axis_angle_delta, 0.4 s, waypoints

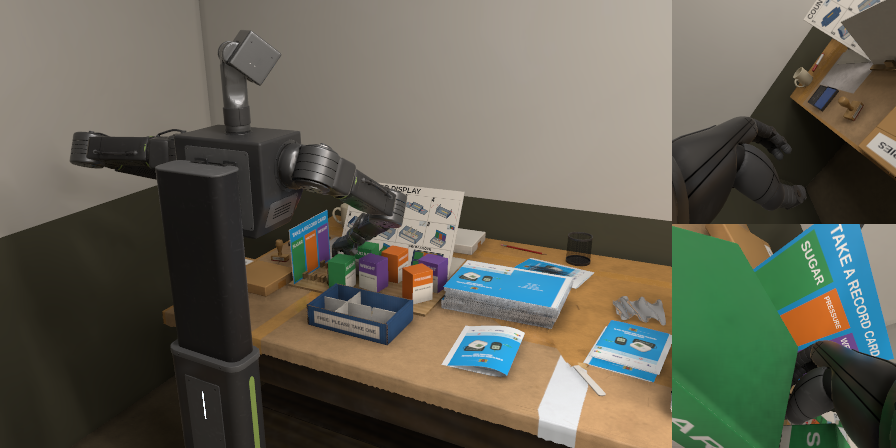R 565 26 856, 33 11 -94, -1 99 11, 15, tips 12 26 105, 20 53 105, 5 53 105, -9 34 56, -18 33 50. L 394 458 1042, 19 16 -97, -98 9 -18, 40, tips 13 -13 104, 20 -65 106, 5 -66 105, -9 -34 55, -18 -33 50. Base. Camera -1116 -993 1672, 80 50 -33, 52 -86 -3

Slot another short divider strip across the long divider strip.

right position: 0.0 0.0 0.0; rotation: -0.28 -0.76 -0.59 0.1; gripper: 0.4; thumb: 0.0 0.6 0.0; index: 0.0 -0.5 0.0; middle: 0.0 -0.4 0.0; ring: 0.0 0.0 -0.1; little: 0.0 0.0 0.0
left position: 0.0 0.0 0.0; gripper: 4.0; thumb: 0.0 0.0 0.0; middle: 0.0 0.0 0.0; ring: 0.0 0.0 -0.1; little: 0.0 0.0 -0.1
base: 0.0 0.0 0.0
